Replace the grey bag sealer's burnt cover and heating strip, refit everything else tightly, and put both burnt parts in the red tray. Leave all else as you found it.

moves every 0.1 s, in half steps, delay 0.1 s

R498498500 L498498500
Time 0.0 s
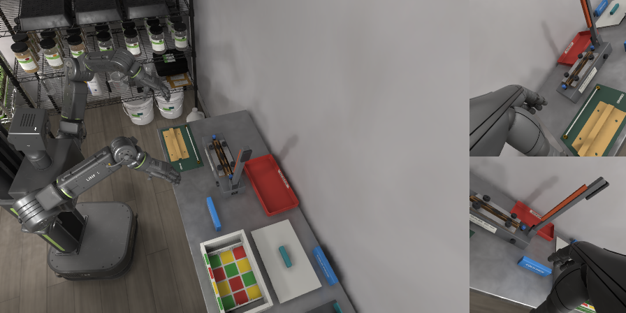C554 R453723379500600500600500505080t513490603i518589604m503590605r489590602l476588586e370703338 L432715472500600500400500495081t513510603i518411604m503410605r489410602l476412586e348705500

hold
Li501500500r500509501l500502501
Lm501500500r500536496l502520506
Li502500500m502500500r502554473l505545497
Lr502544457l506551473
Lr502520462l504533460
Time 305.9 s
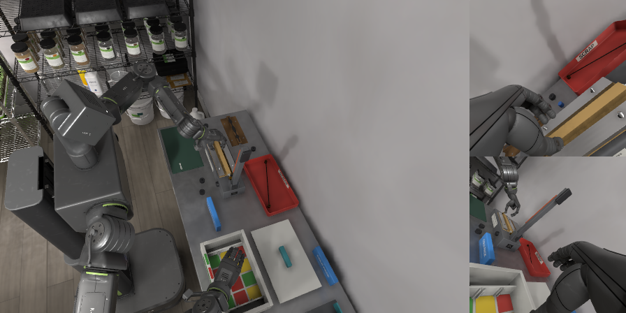C554 R510737309517589542535455582080t513489603i518589604m503589605r489590602l476588586e430712240 L500756444513599504407513465026t512480605i521442606m505441605r492465550l481466545e419697486

L542524630498502506500r500500502
L542526630498502506500i499501500l500500502e496494502
L542526630499502507500
L542526630499500507500r500500502
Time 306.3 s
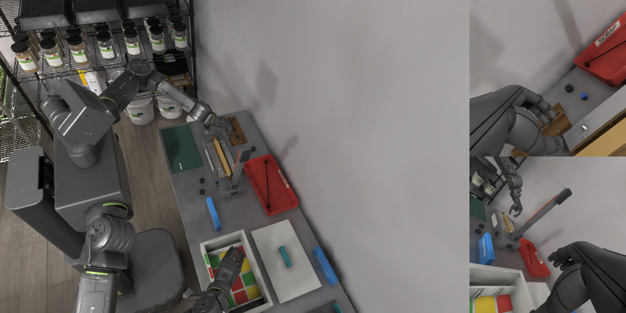C554 R510737310517589541535455582080t513489603i518589604m503589605r489590602l476588586e430712240 L507760466508600502406508466025t512479605i520442606m505443605r492466553l481467548e415697487

L540528629498500509500l501500501
L538534619499502507500
L533542607499502507500r500501501
L523552575
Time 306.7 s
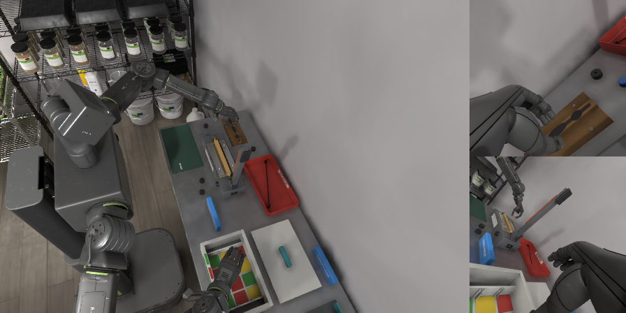C554 R510737310517589541535455582080t513489603i518589604m503589605r489590602l476588586e430712240 L514764487502600500406502466024t512479605i520443606m505443605r492466555l482467550e420697485

L512554542500500503500
L504542514
hold
hold
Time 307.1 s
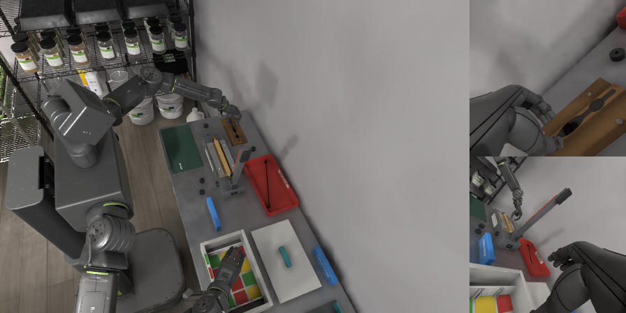C554 R510737310517589541535455582080t513489603i518589604m503589605r489590602l476588586e430712240 L518773497500600500406500467024t512479605i520443606m505443605r492467556l482467550e425702483

hold
hold
hold
hold
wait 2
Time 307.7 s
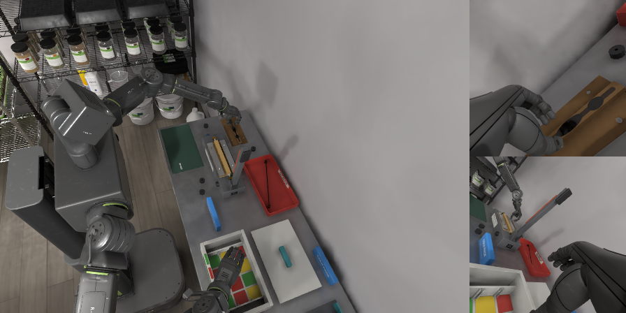C554 R510737310517589541535455582080t513489603i518589604m503589605r489590602l476588586e430712240 L518774497500600500406500467024t512479605i520443606m505443605r492467556l482467550e426702483

L497502500
L500518503
L502534504e519516490
L503542503e519518487
L500540500e515518489
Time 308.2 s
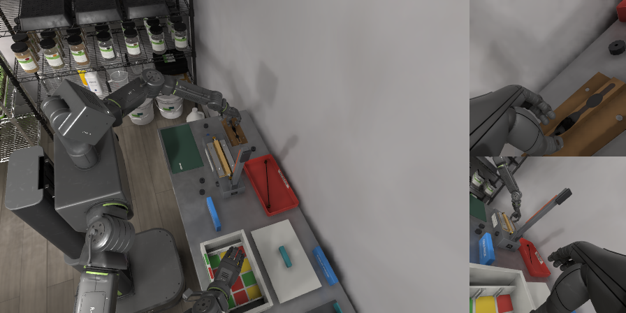C554 R510737310517589541535455582080t513489603i518589604m503589605r489590602l476588586e430712240 L518777497500600500406500467024t512479605i520443606m505443605r492467556l482467550e427704482

L498526499e509512492
hold
L498502499
Lt500496500i500504500m500503500
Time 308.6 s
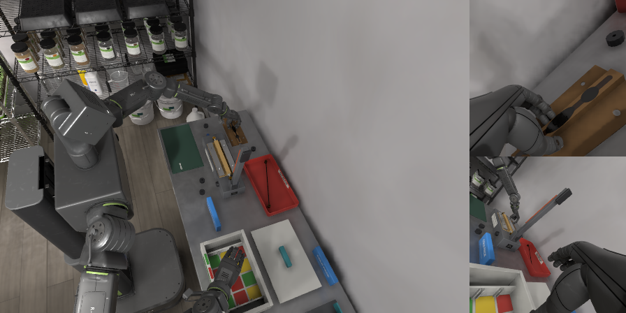C554 R510737310517589541535455582080t513489603i518589604m503589605r489590602l476588586e430712240 L518781497500600500406500467024t512479605i520443606m505443605r492467556l482467550e429706481

Lt500494500i500506500m500506500
Li500506500
Lt501493500i500504500m500506500
Lt501497499m500502499
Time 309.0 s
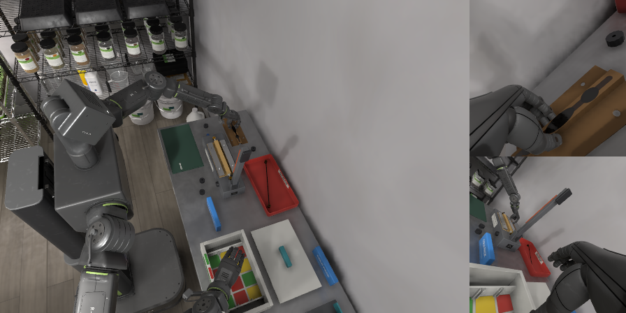C554 R510737309517589541535455582080t513489603i518589604m503589605r489590602l476588586e430712240 L518781497500600500406500467016t512476605i520447606m506447606r492467556l482467550e429706480

Lt501491497i500505498m500504498r500500499
Lt502485495i499508497m499506497r500500497l500500498
Lt502481494i499509497m499508497
Lt502482494
Lm500508496r500500498l501500498
Li498509497r500500498
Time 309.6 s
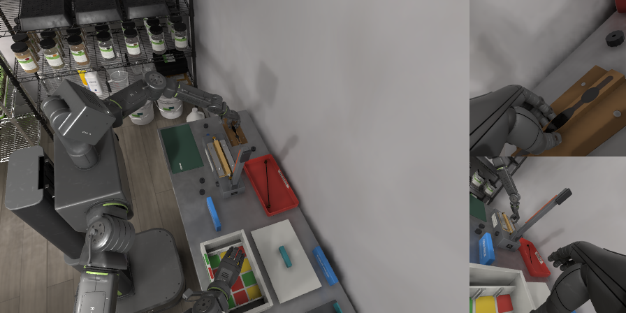C554 R510737309517589541535455582080t513489603i518589604m503589605r489590602l476588586e430712240 L518782497500600500406500467013t512474605i520449606m505448605r492467553l482467548e429706480

Lr500500498l501500498
hold
Lm499508497r500500498l500500498
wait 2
L500476497r500499498l500499499
L503450490
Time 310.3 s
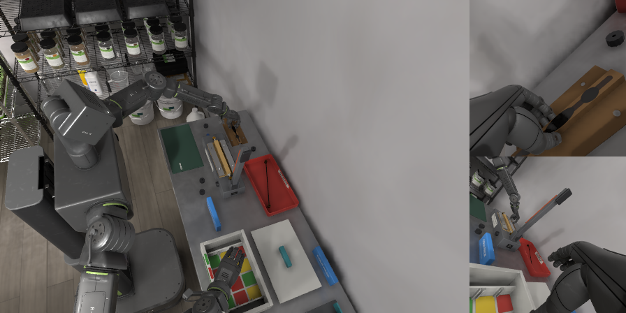C554 R510737309517589541535455582080t513489603i518589604m503589605r489590602l476588586e430712240 L518782497500600500406500467013t512474605i520448606m505448605r492467549l482467544e429706480

L511424475
L519418456
L529432435500502500500t501483494r499499499l500499499
L536450418e529476488
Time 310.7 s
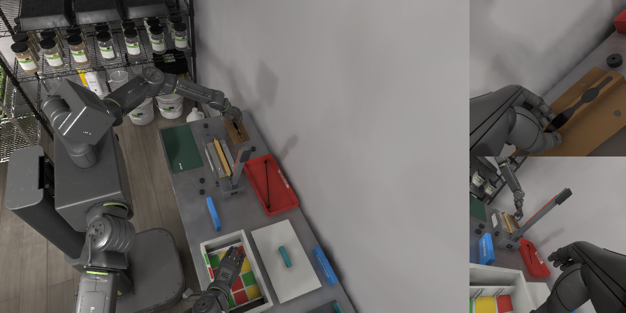C554 R510737310517589541535455582080t513489603i518589604m503589605r489590602l476588586e430712240 L520770493500600500406500467013t512474605i520448606m505448605r492466548l482466544e428701482

L542472407e542482478
L543486403500502500500
L544494401500504500500
L543498400r500499500
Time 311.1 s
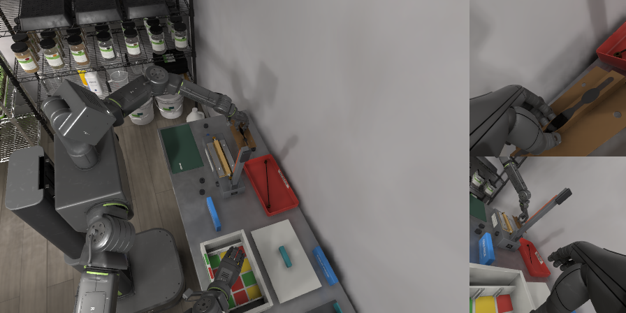C554 R510737310517589541535455582080t513489603i518589604m503589605r489590602l476588586e430712240 L528765477500600500405500468013t512474604i520448606m505448605r491465547l482465543e433698479

L543498400498504499500
L542498402e557504457
L543498403498504499500e556498453
L543498403
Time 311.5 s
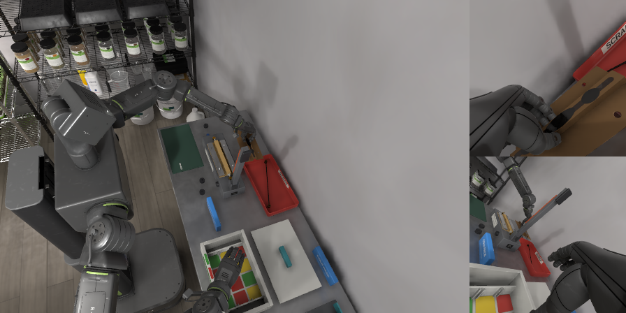C554 R510737309517589541535455582080t513489603i518589604m503589605r489590602l476588586e430712240 L535766461500600500405500470013t512474604i520448606m505448605r492464547l482465543e442698473

L544498401500504500500
L543500400
L543498400500502500500
L542498402
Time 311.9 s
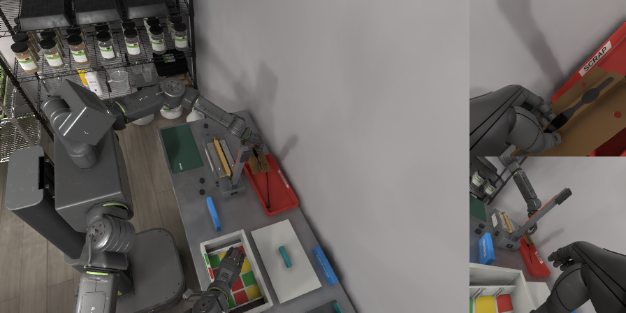C554 R510737309517589541535455582080t513489603i518589604m503589605r489590602l476588586e430712240 L543766444500600500404500472013t512474604i520448606m505448605r492464547l482465543e451699464

L542498404500502500500e551508425
L542500407e546510421
L536498420500502497500e544506427
L527498434
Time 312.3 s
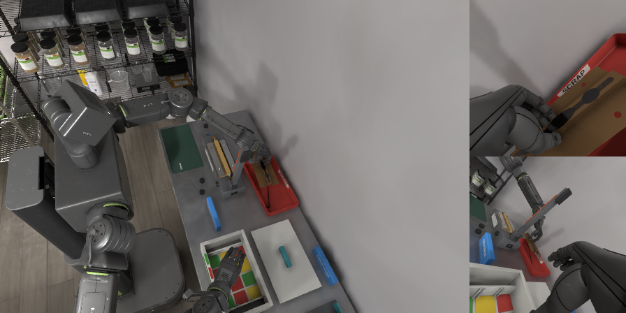C554 R510737309517589541535455582080t513489603i518589604m503589605r489590602l476588586e430712240 L551766428499600500404499473013t512474604i520448606m505448605r492464547l482465543e460700452

L515498460
hold
L500498497500500500500
hold
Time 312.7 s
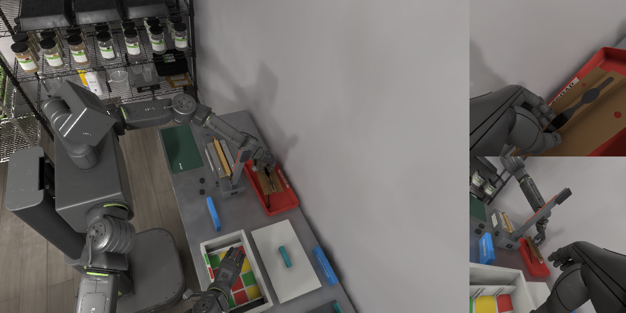C554 R510737309517589542535455582080t513489603i518589604m503589605r489590602l476588586e430712240 L554766421500600500404500473013t512474604i520448606m505448605r492464547l482465543e464701444

hold
hold
hold
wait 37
Lt502483494i498510496
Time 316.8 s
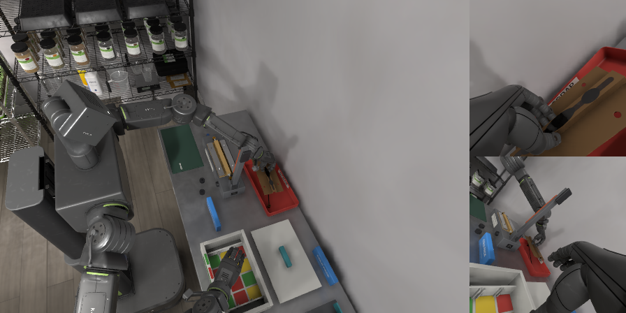C554 R510737309517589542535455582080t513489603i518589604m503589605r489590602l476588586e430712240 L554766421500600500404500473013t512474604i520448606m505448605r492464547l482465543e464701444

hold
hold
hold
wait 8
L497528500
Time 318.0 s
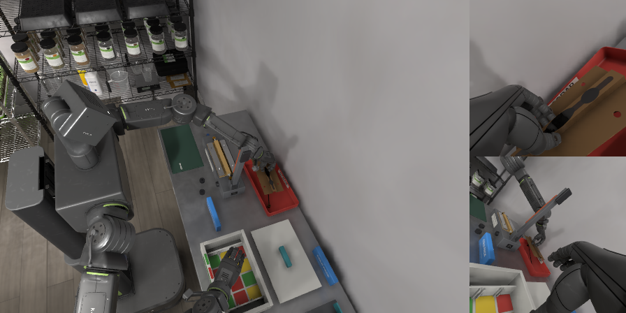C554 R510737309517589542535455582080t513489603i518589604m503589605r489590602l476588586e430712240 L554766421500600500404500473013t512474604i519449605m505448605r492464547l482465543e464701444

L500554500500498500500
L500570500
L500562500
L497540500
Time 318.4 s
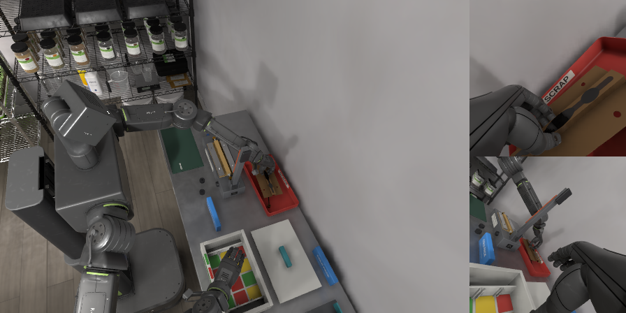C554 R510737309517589541535455582080t513489603i518589604m503589605r489590602l476588586e430712240 L554774421500600500404500472013t512474604i519449605m505448605r492464547l482465543e464706441

Lt501487496i499507498m500506498
Lt500496499i500502499m500502499
Lt500501500i500499500m500499500
L496498502500498500500t500501500i500499500m500499500
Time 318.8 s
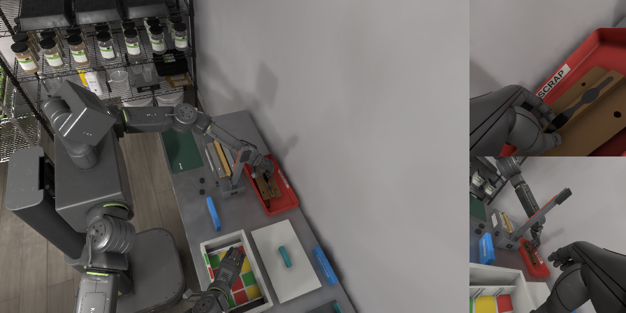C554 R510737309517589542535455582080t513489603i518589604m503589605r489590602l476588586e430712240 L554778421500600500404500472015t512475605i519448605m505448605r492464547l482465543e464709440

Lt500501500i500498500m500498500
Lt500502500i500498500m500497500
Lt500504500i500496500m500496500
Lt500503500m500496500r500500501l500500501
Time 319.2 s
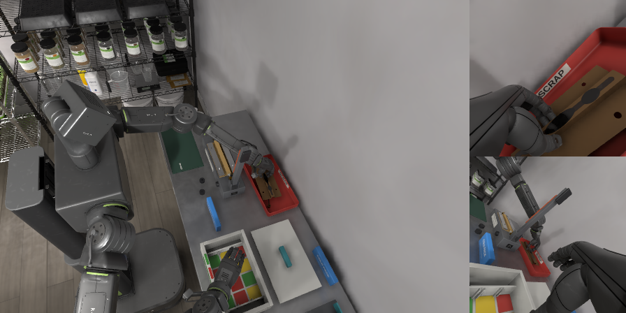C554 R510737309517589542535455582080t513489603i518589604m503589605r489590602l476588586e430712240 L554778421500600500404500471019t512477605i519446605m505445605r492464547l482465543e464709440

hold
Lm500499500
hold
L497494500
L496466505
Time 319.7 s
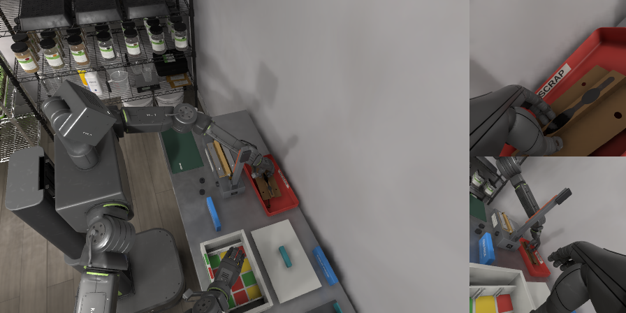C554 R510737309517589542535455582080t513489603i518589604m503589605r489590602l476588586e430712240 L554778421500600500404500471025t511480605i519443605m505442605r492465548l482465544e464709440

L494436513t501502500i500498500m500498500r500501501l500501501
L484422550t501503500i500496500m500497500l500500502e485448555
L473428587500498500500r500501505l501502503
L466438618500496500500l500501502
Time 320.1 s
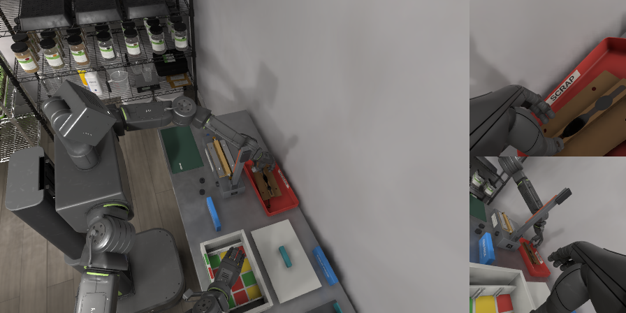C554 R510737309517589542535455582080t513489603i518589604m503589605r489590602l476588586e430712240 L553768425500600500404500471029t512482605i519440605m505440606r492465549l482465545e463704444

L462444628
L463446631500496500500r500501502l500500501
L462452628r500500502e449470569
L464472619500496500500l500500501
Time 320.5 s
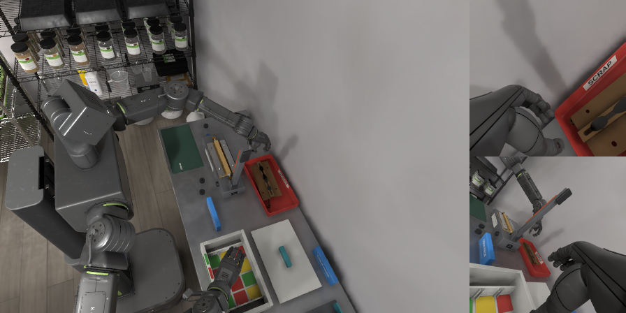C554 R510737310517589542535455582080t513489603i518589604m503589605r489590602l476588586e430712240 L548759446500600500405500469031t512482605i519439605m505439606r492466554l482467547e455698459

L467500603l500500501
L479546571r500500501l500500501
L487584537500498500500l501501502
L495596512500498500500
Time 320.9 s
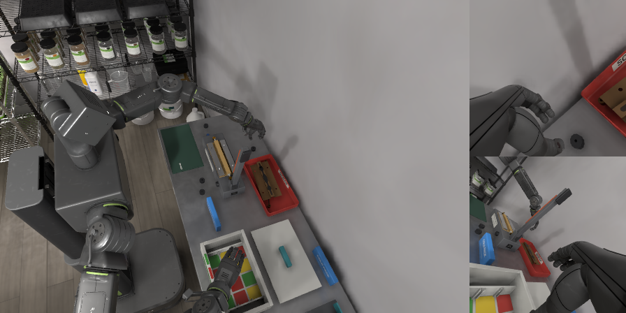C554 R510737309517589542535455582080t513489603i518589604m503589605r489590602l476588586e430712240 L543761462500600500405500468031t512483605i519439605m505439606r492466555l482467548e449697467

L497582500
L498550499
hold
hold
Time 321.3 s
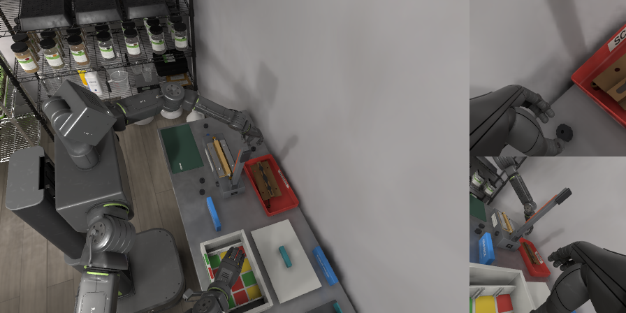C554 R510737309517589542535455582080t513489603i518589604m503589605r489590602l476588586e430712240 L543774462500600500406500467031t512483605i519439605m505439606r492466556l482468550e450705465

hold
hold
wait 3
L497518500
L497536500
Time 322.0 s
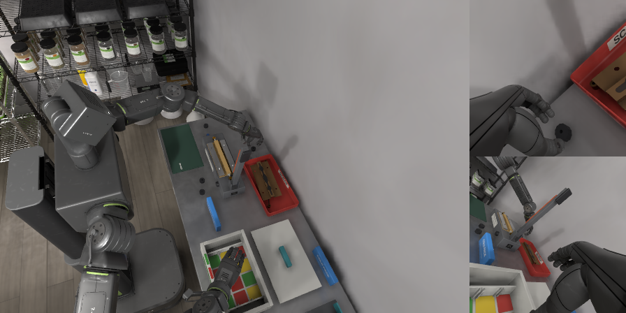C554 R510737309517589542535455582080t513489603i518589604m503589605r489590602l476588586e430712240 L543774462500600500406500467031t512483605i519439605m505439606r492466556l482468550e450705464

L497546500e510524482
L497540500t500497500i501503500m500503500e509520484
L497526500t500494500i501509500m500506500e509512487
L497514500500498500500i500505500
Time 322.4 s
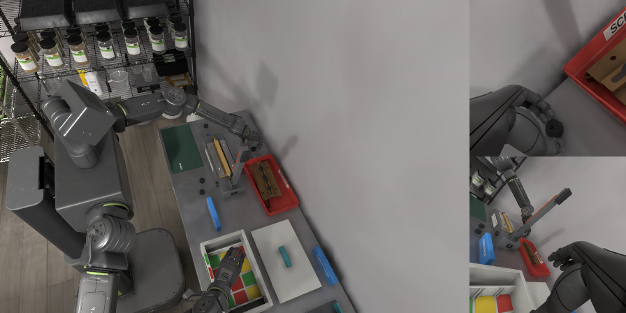C554 R510737309517589541535455582080t513489603i518589604m503589605r489590602l476588586e430712240 L543781462500600500406500467028t512481605i520441605m505441606r492466556l482468550e451709462

Lt500495500i500506500m500506500
Lt500495500i500504500m500505500
Lt501495499i500503499m500503499
Lt501486496i499506498m500506497r500500498l500499499
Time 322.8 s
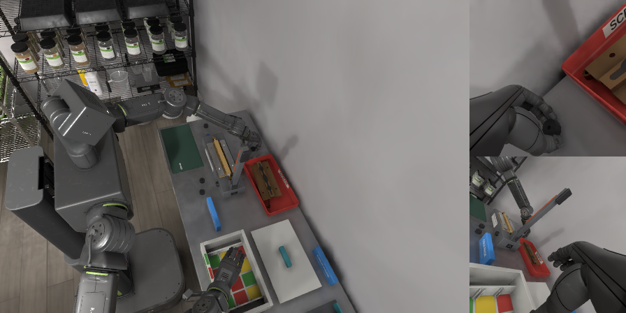C554 R510737309517589542535455582080t513489603i518589604m503589605r489590602l476588586e430712240 L543782462500600500406500466019t512478605i520447606m505446606r492466556l482468550e451709461

Lt502478492i498509496m499509495l500500498
Lt502478491m499510495r500500497l501500498
Lt502481493i498510497m499510496l501500498
Lt501485495i499508498m500509497r500500498l501500498
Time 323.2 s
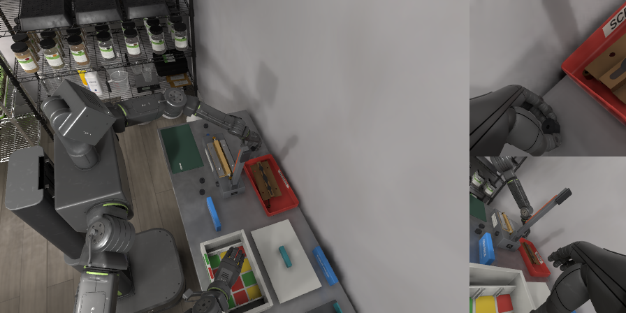C554 R510737309517589542535455582080t513489603i518589604m503589605r489590602l476588586e430712240 L543782462500600500406500466016t513475604i520447605m505446605r492466553l483467548e451709461

L497490500500498500500t501485496r500500498l500500498
L493460499500486500500r500500498l500500498
L480430496500468500500r500500498l500500498
L445416488500442500500
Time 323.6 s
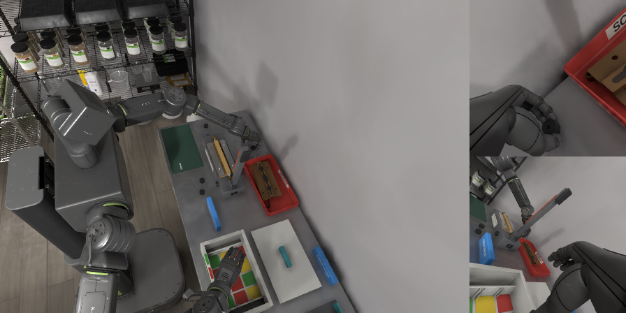C554 R510737309517589542535455582080t513489603i518589604m503589605r489590602l476588586e430712240 L543779462500600500407500463017t513476604i520448605m505446605r492466551l482467545e451708462

L409418481500420500500t501481494i498508497m500509496r500500498l500499499e467442545
L383428474500404500500t502479493i498509497m500510496l500499499e466446540
Re503500500 L371434472501398498500t502477491i498511496m499511495r500499498e481434523
L373442471500400500500l500499499e500410500
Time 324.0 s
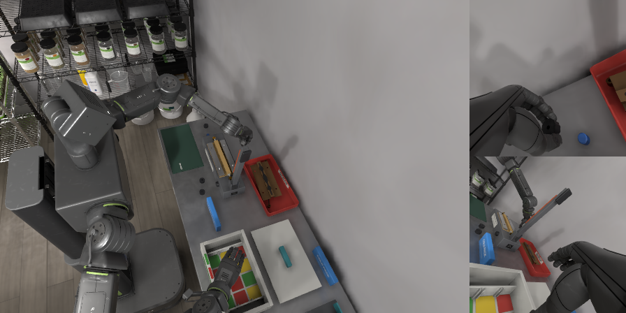C554 R510737309517589542535455582080t513489603i518589604m503589605r489590602l476588586e430712240 L529766459500600499433500426016t512476604i520448605m506446605r492466549l482466544e446699469

L380452472500408503500t502478492e514380478
L402474480500426503500m500512495r499499499e521394466
L424494488500444503500e517422467
L454504495500468503500e514464478
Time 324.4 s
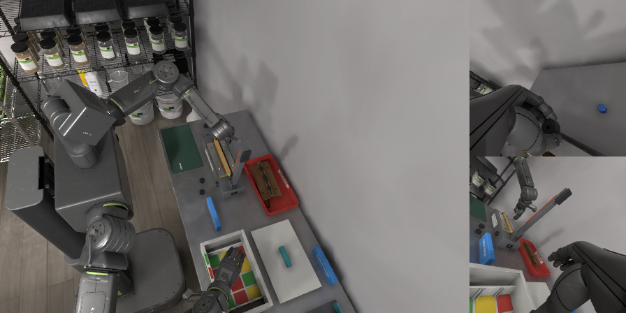C554 R510737309517589542535455582080t513489603i518589604m503589605r489590602l476588586e430712240 L510759454501600500476500403016t513476604i520448605m505446605r492465547l482465543e446682468

Le509484487
hold
Lt501484495i499507498m500508497r500499499
hold
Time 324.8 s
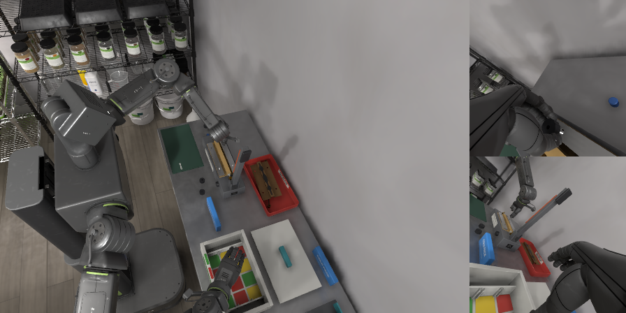C554 R510737309517589541535455582080t513489603i518589604m503589605r489590602l476588586e430712240 L506760454500600500486500401016t513476604i520448605m505446605r491465547l482465543e448677466

hold
hold
L499508502
L500514503e512502489
L500518503e512496486
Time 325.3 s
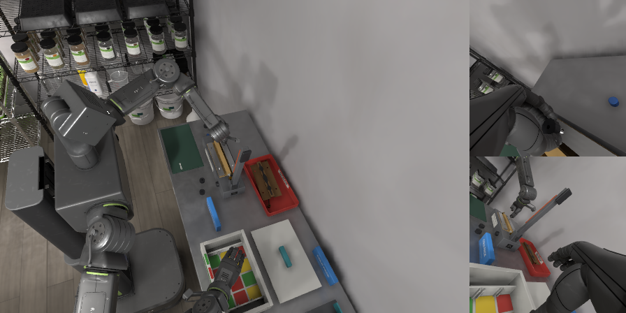C554 R510737309517589542535455582080t513489603i518589604m503589605r489590602l476588586e430712240 L507760454500600500486500401016t513476604i520448605m506446605r491464547l482465543e448677465

L500514503500498500500e513494485
L499510502
L499506502
hold
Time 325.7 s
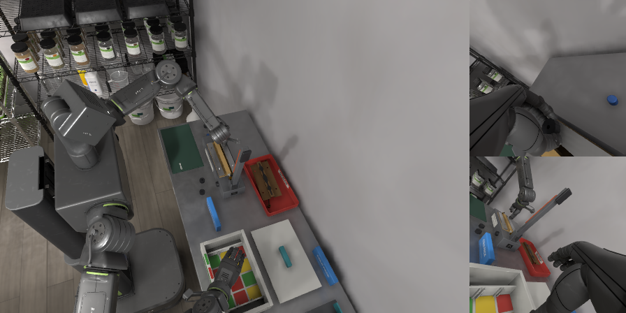C554 R510737309517589542535455582080t513489603i518589604m503589605r489590602l476588586e430712240 L507763454500600500487500401016t513476604i520448605m506446605r491464547l482465543e450677463

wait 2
L497500500
hold
L497502500
L497504500500516500500
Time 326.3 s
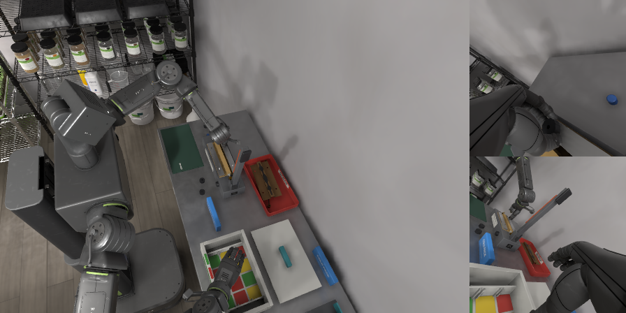C554 R510737309517589542535455582080t513489603i518589604m503589605r489590602l476588586e430712240 L507763454500600500487500401016t513476604i520448605m506446605r491464547l482465543e450677463

L496502502500558500500
L493502499500606500500e436508563
L493500499498636499500e397542596
L493500499498648499500t501483494i498509497m499510496e373572607
